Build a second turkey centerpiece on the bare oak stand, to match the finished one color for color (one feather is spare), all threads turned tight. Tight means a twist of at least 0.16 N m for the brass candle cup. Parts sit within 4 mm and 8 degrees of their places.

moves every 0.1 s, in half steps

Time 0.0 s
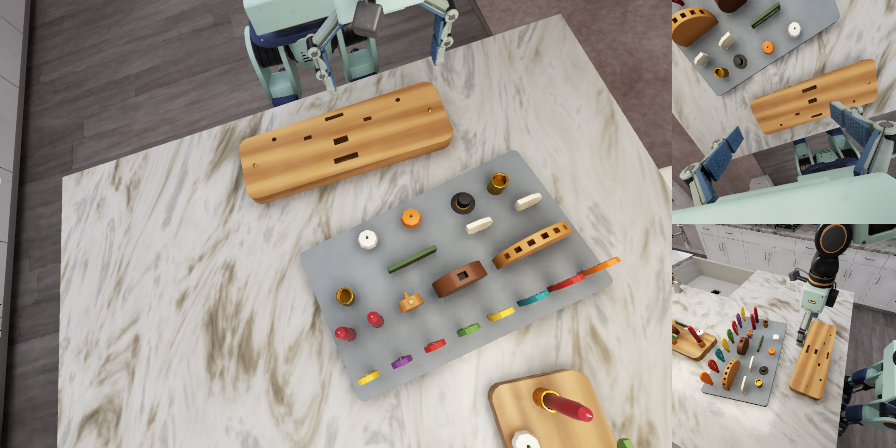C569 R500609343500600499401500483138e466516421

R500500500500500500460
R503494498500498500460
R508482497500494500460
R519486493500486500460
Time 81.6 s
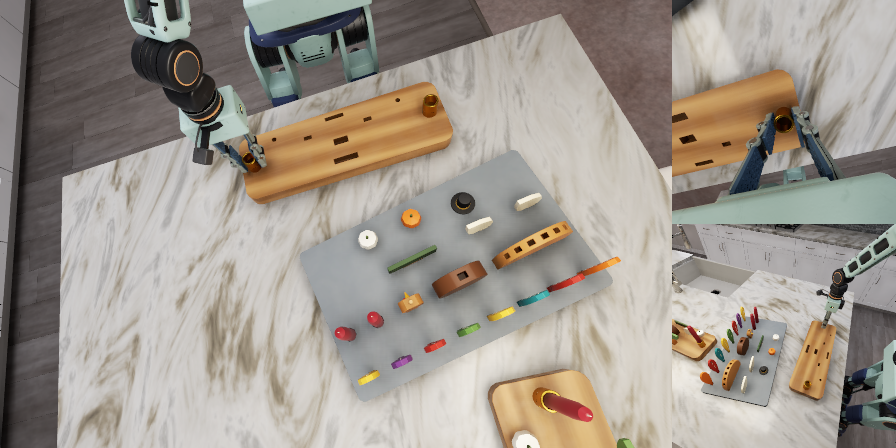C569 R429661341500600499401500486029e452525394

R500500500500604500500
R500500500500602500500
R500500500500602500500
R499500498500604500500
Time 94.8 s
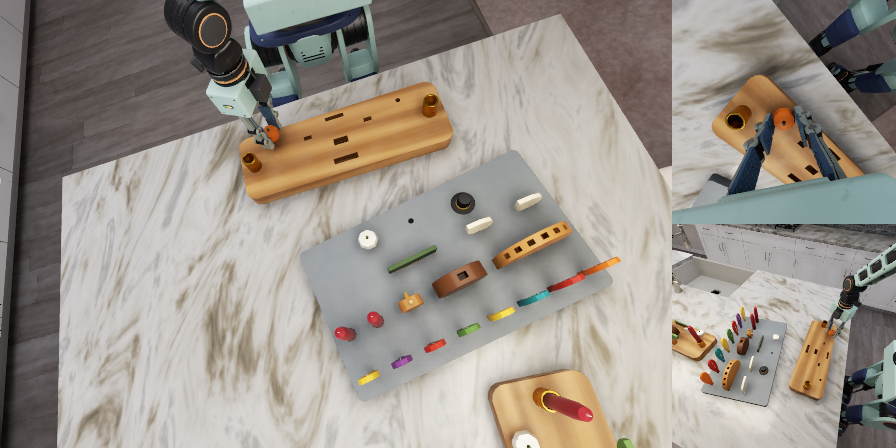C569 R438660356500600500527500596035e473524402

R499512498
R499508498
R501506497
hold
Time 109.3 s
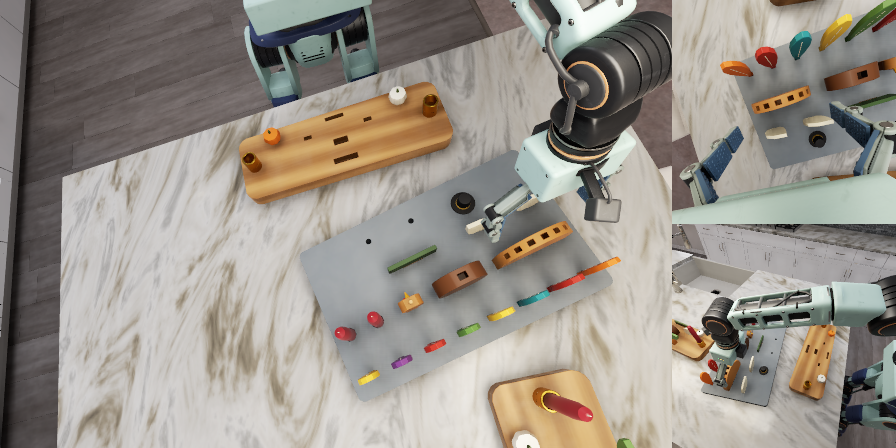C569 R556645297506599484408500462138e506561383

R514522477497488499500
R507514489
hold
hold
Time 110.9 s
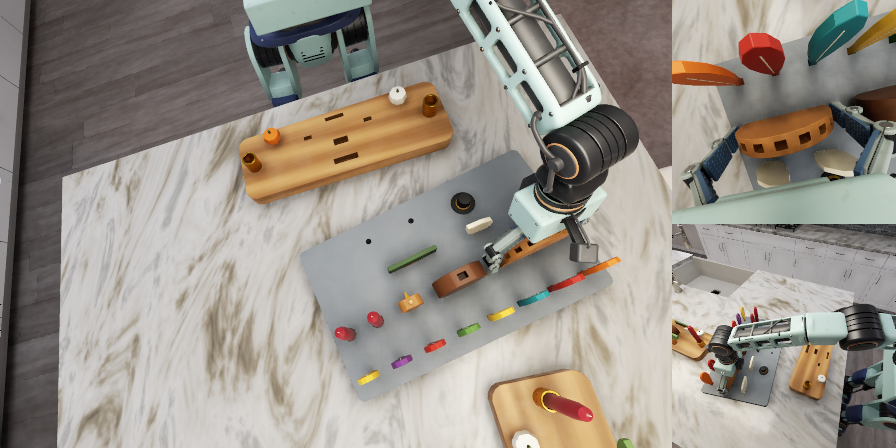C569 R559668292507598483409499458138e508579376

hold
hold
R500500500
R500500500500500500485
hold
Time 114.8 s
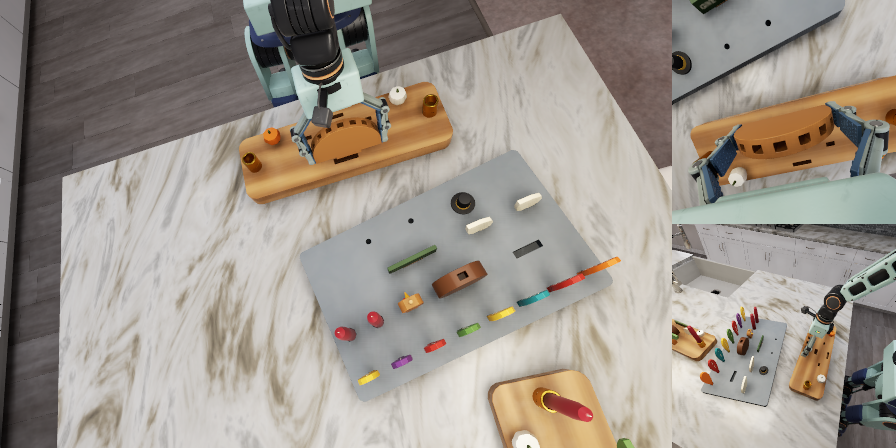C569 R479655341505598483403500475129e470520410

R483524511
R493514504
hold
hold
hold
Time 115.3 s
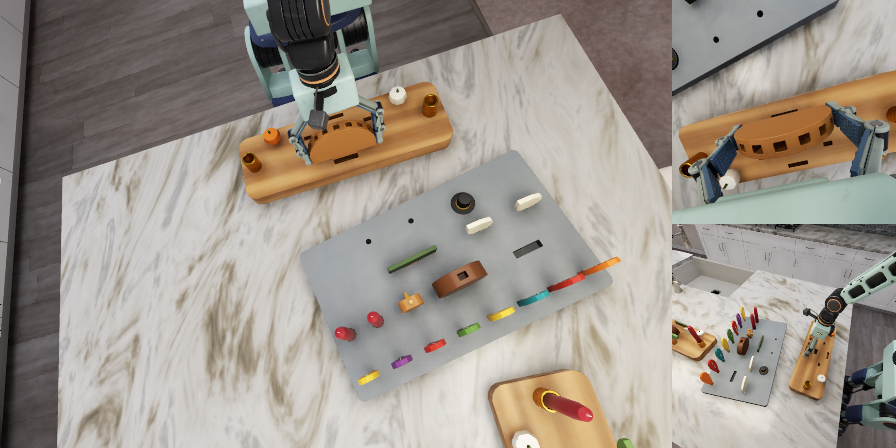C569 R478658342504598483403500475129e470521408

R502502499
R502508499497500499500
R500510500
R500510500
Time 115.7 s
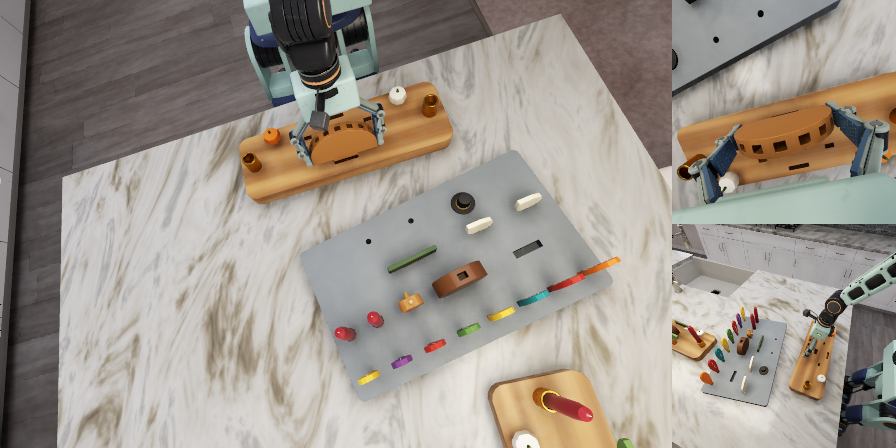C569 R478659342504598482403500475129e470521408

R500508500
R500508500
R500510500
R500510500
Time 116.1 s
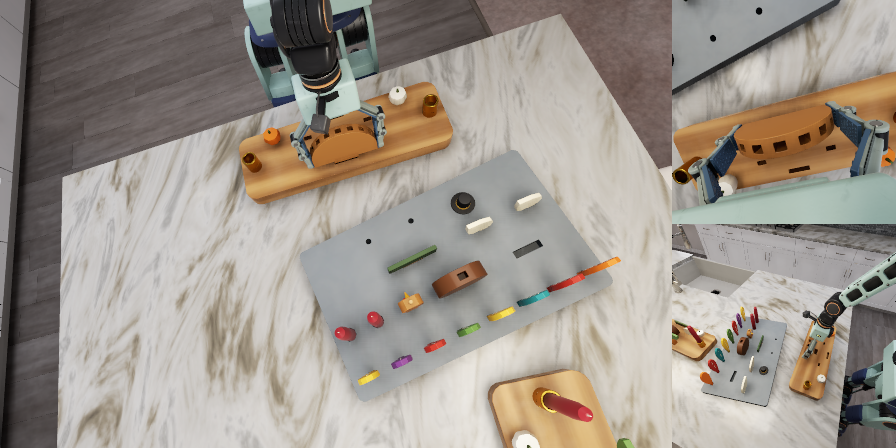C569 R478661341504598482403500475129e471522406

R500510500500498500500
R498510501
R500514500
R502512499
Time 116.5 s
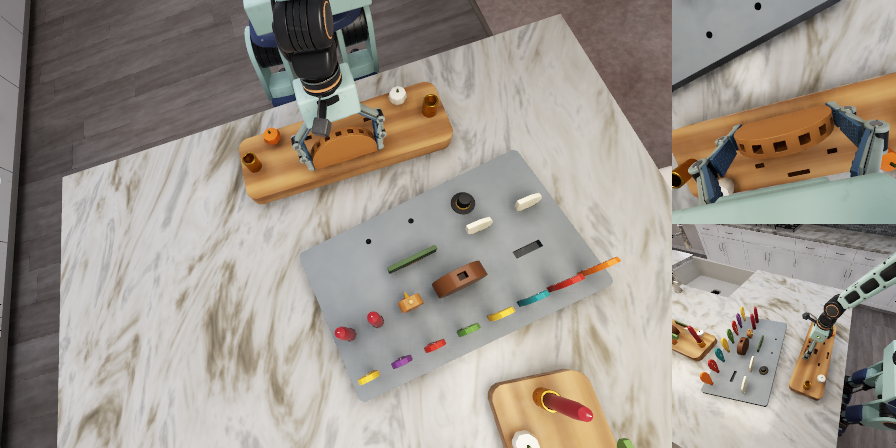C569 R478664341505598482403500474129e471523404

R500510500
R500508500
R500506500
hold
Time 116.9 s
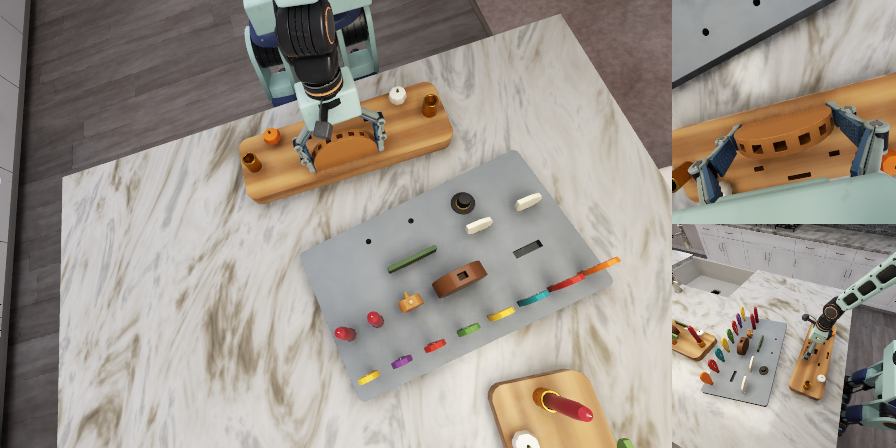C569 R478665341504598482403500474129e471524402

hold
R500500500
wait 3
R500500500500500500510
hold
hold
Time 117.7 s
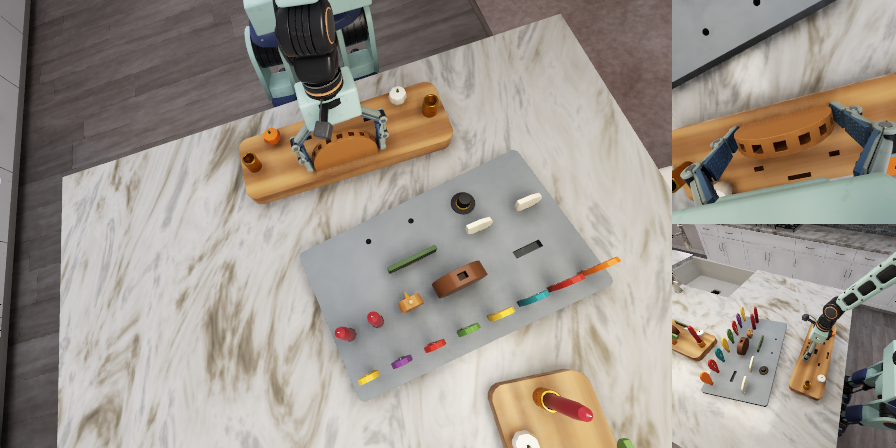C569 R478665341504598482403500474138e471524403

hold
R500494500
R502482499
R504462495
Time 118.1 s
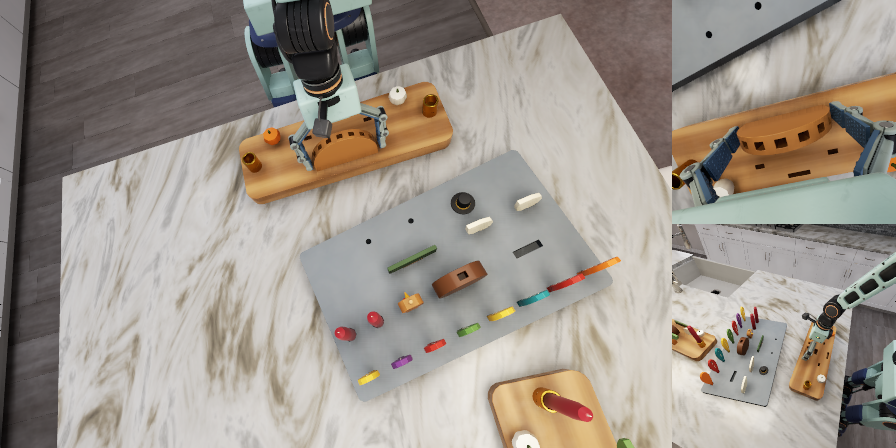C569 R478662341504598482403500474138e471523404

R514442484
R523430469500498500500
R535430455500496500500
R546436438500494500500
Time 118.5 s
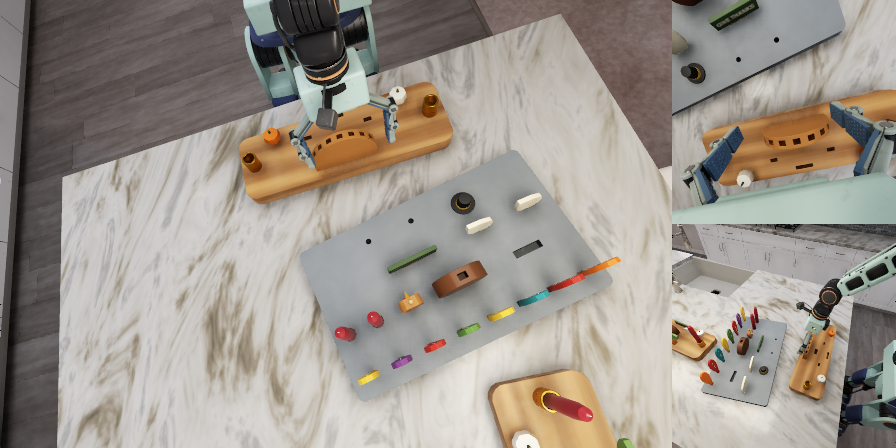C569 R484648334505598482404500472138e471520411

R556454427502494499500
R562468422502494499460
R563480419500494500500
R564484418498494501500
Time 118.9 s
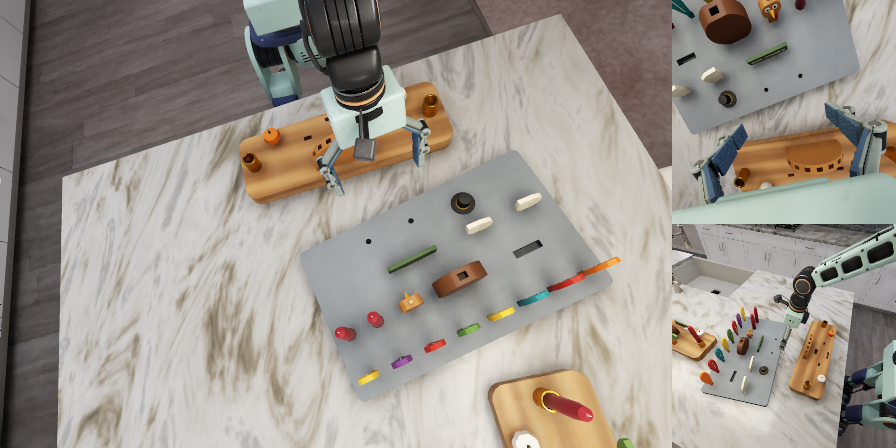C569 R497641317506598483405500468121e477525403

R564488420500494500500
R564490418499492498500
R563496419499492498500
R564498418497492499500
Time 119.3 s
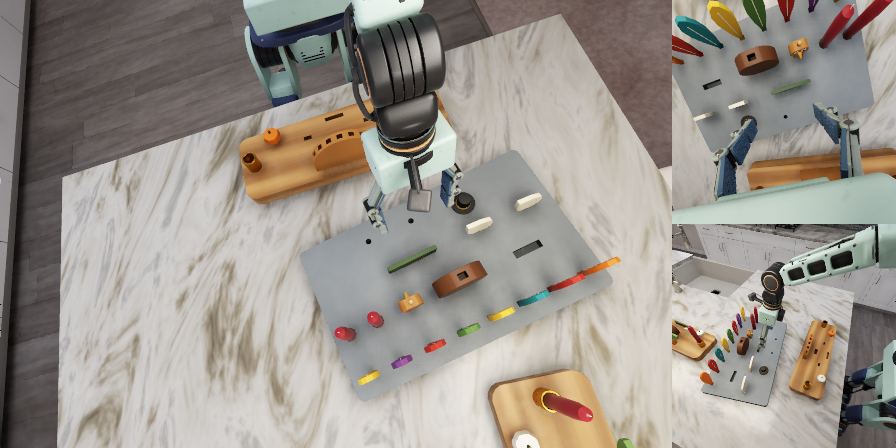C569 R511639299506599484407500463098e484536391

R566502417497494499500
R561508420499494498500
R553518430499494498500
R542522443
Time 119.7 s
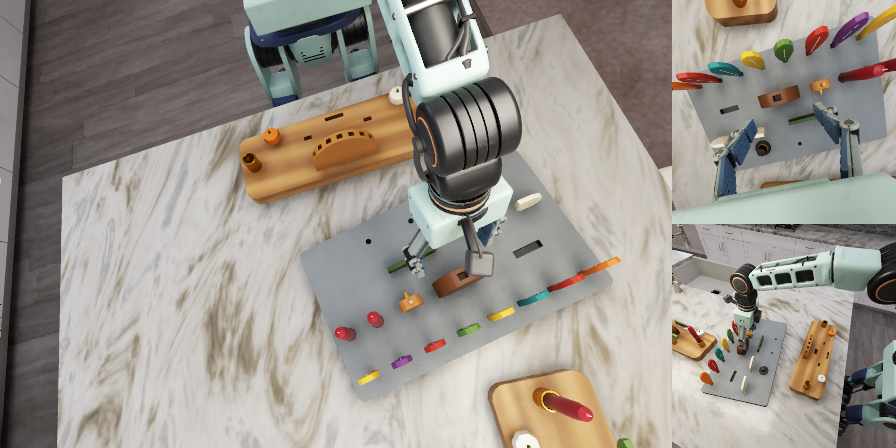C569 R523642283506599485409500459098e490553377

R524524466496498498500
R511518484
R503508493
hold
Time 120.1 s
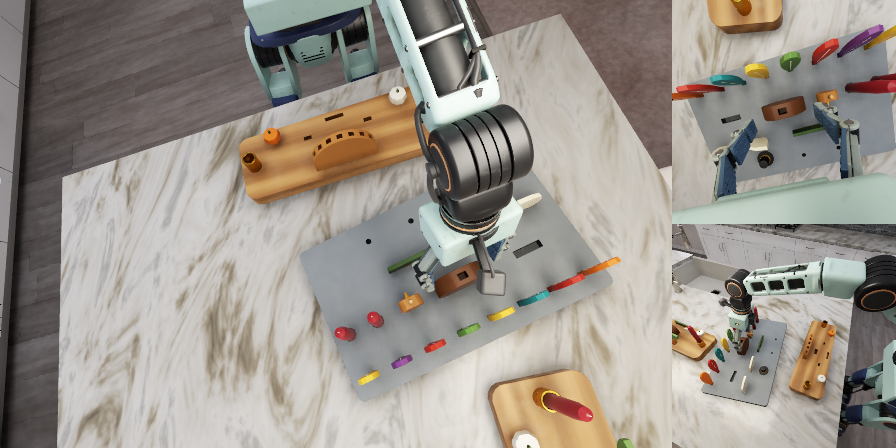C569 R525645280507598484409500459098e491560373

hold
R502510499
R502522496
R504536495
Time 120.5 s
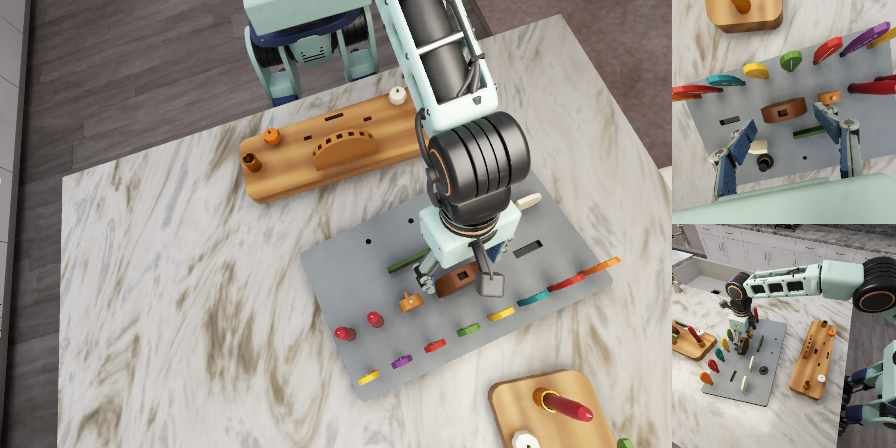C569 R526648280507598484409500459098e491561372

R505542492
R504546491
R504548491e512530493
R503540493
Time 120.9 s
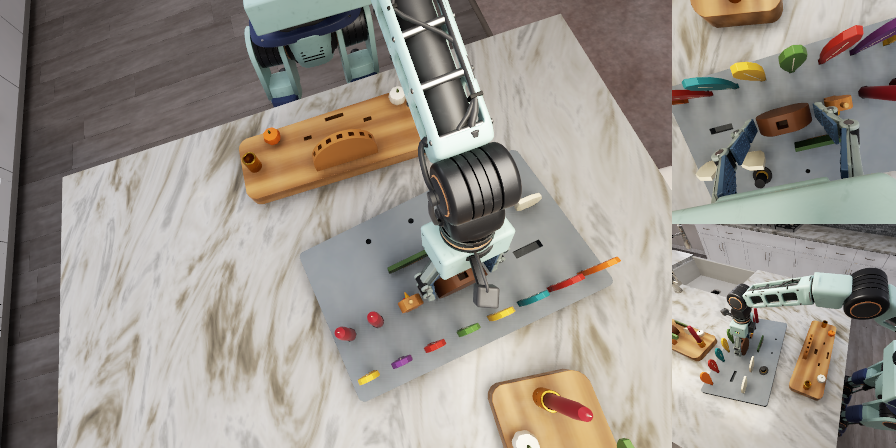C569 R527658278507598484409500459098e493567370

R503526498
R501510497
hold
R500500500
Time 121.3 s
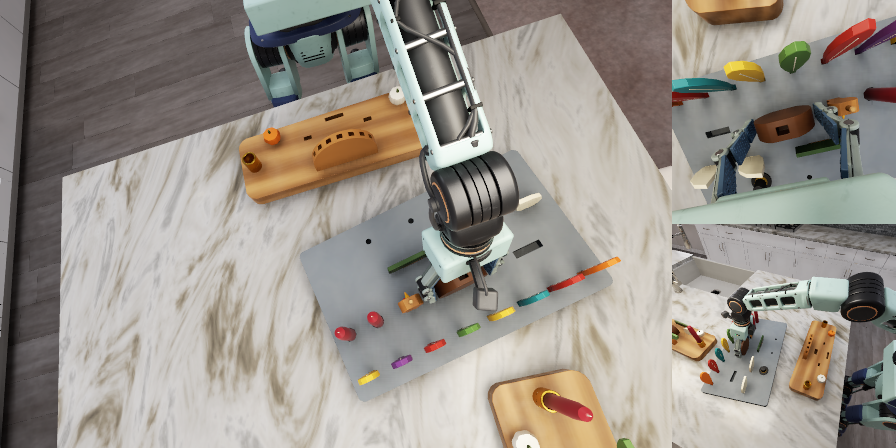C569 R527660277507598484409500459098e494569369

R500500500500500500483
hold
R500500500
hold
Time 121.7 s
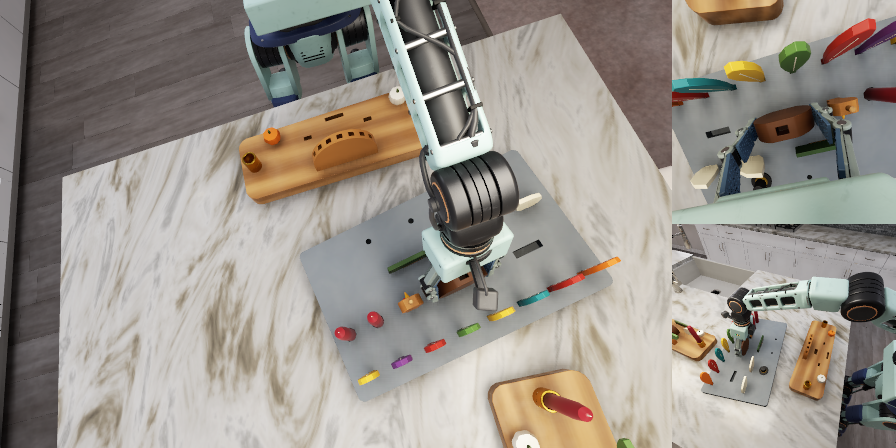C569 R527660277508598484409500458087e494569369

hold
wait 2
R500500500500500500490
hold
hold
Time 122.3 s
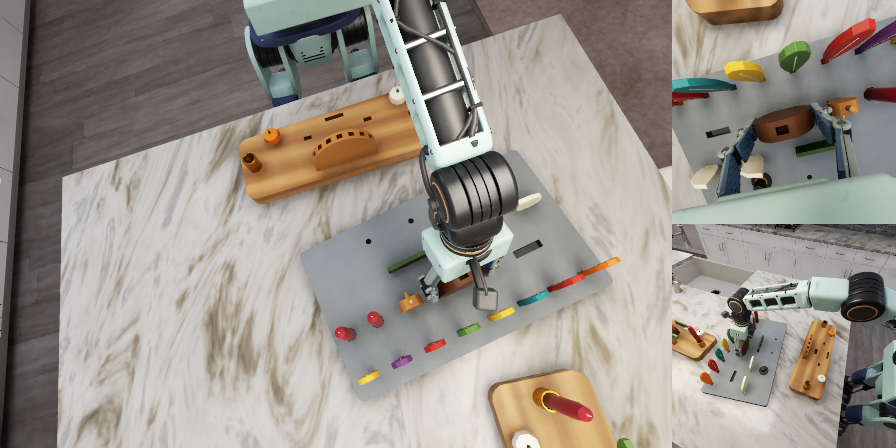C569 R527660277508598484409500459087e494569369

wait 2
R500494500
R500486500
R500474500
R499468503
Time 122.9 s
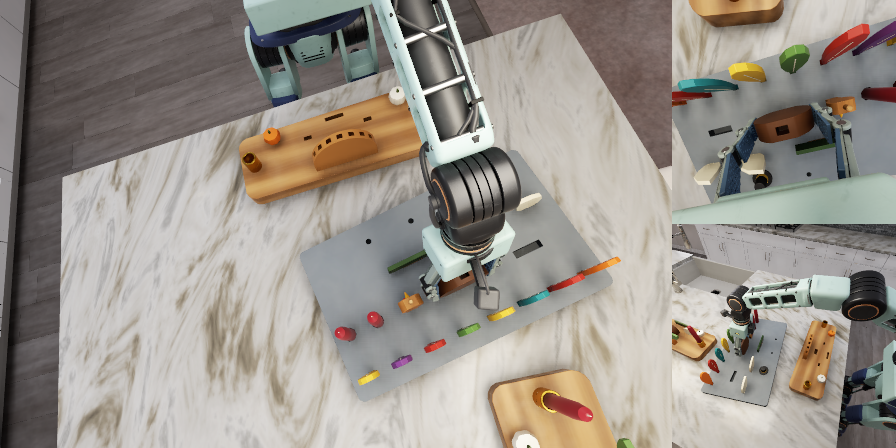C569 R527657277508598484409500459087e493568369

R491458515
R478448530501502502500
R467444549
R456446565500504500500
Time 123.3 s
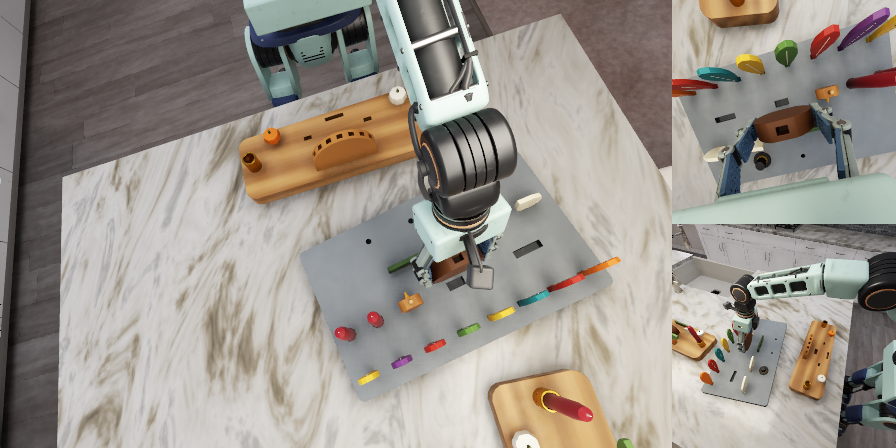C569 R523647284507598483409500459087e492555376

R449450574501506502500
R446452576503506501500
R446458576503506501500
R445460579
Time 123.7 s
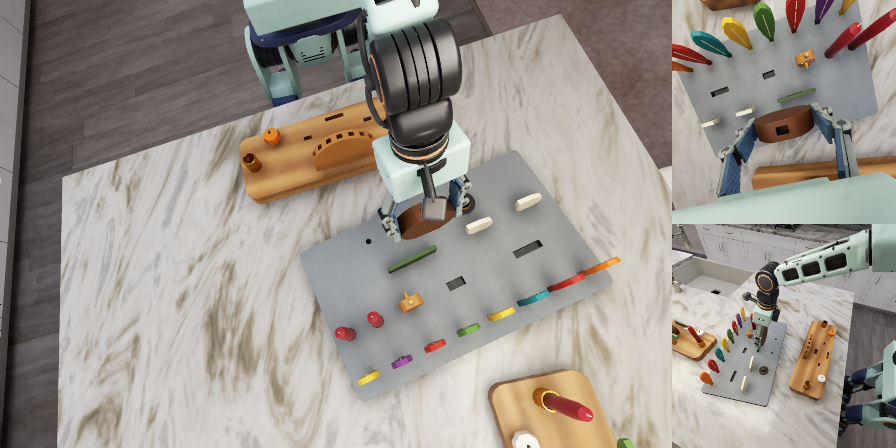C569 R511637300507598482407500463087e485536391

R446460580502504503500
R444462580502506503500
R445466579503506501500
R444466577503506501500
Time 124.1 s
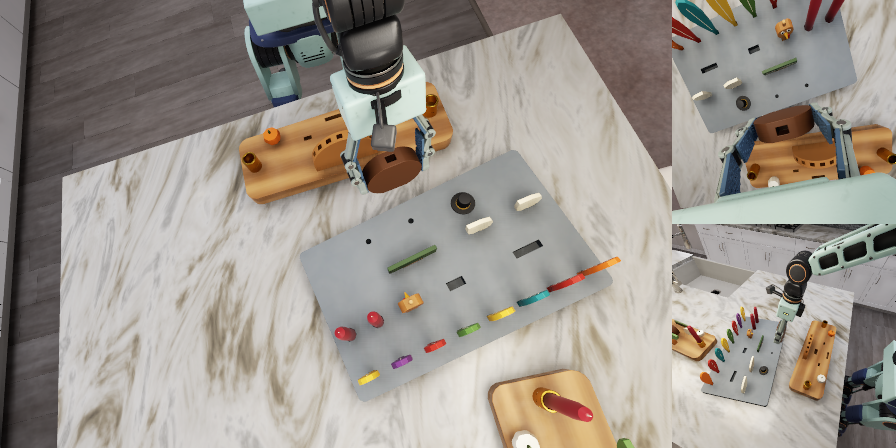C569 R500629317506598482406500467087e476523406

R442466581503506501500
R443470582503506501500
R443478582503506501500
R442488581504506502500
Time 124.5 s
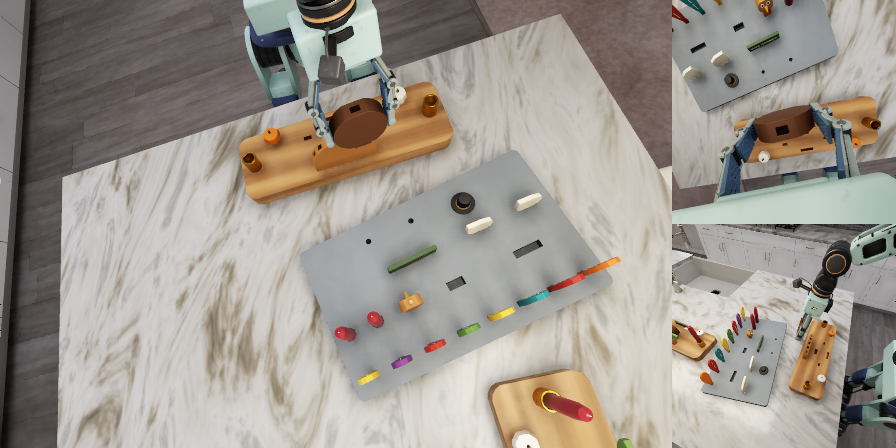C569 R487623335506598482404501471087e462515423

R443510578502506503500
R450534571501506502500
R463564551
R477584531503502501500
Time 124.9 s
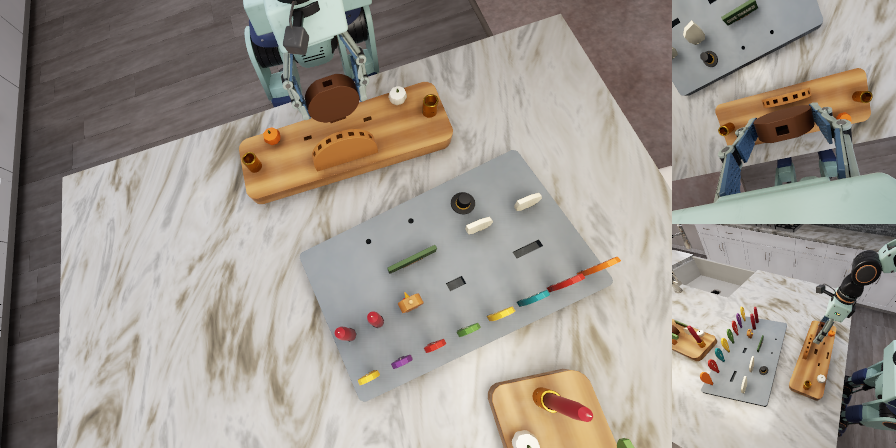C569 R477631350505598482403500474087e454513432

R489586516
R494574509
R496554505
R498534501
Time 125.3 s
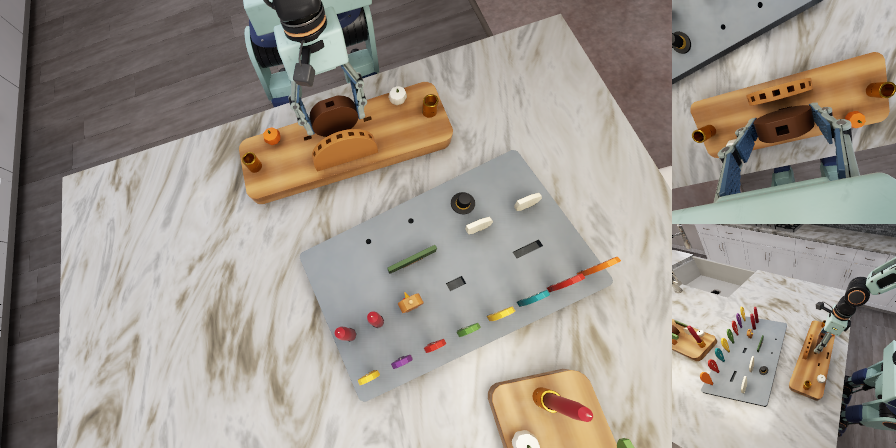C569 R475647352505598483403500475087e461515423

R500516500
hold
hold
hold
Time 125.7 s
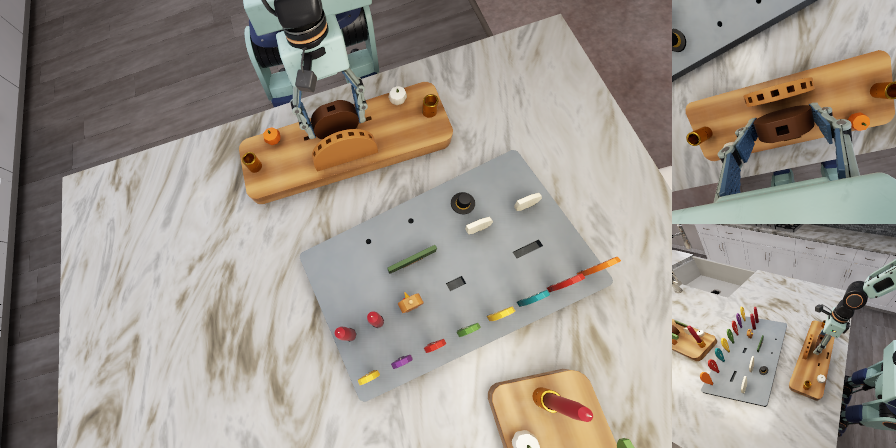C569 R475649352505598483403500474087e462515422

R500502500498502501500
R500506500497502499500
R501510502
R500510500
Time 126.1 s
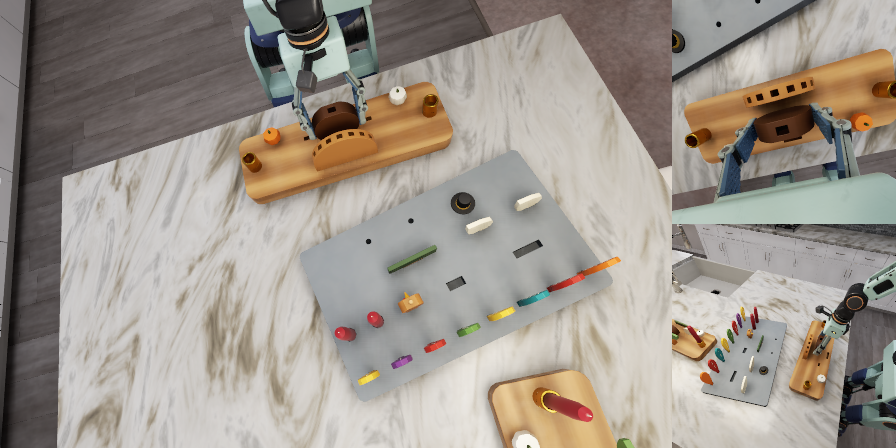C569 R475651352505598482403500475087e462515421

R500510500
R500510500
R500510500
R500510500
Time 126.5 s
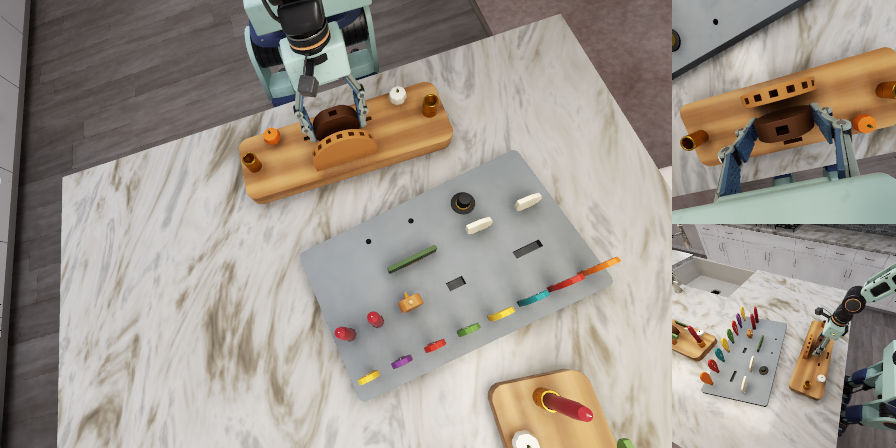C569 R475653352505598482403500475087e463516419

R500510500
R500510500
R500510500
R500510500
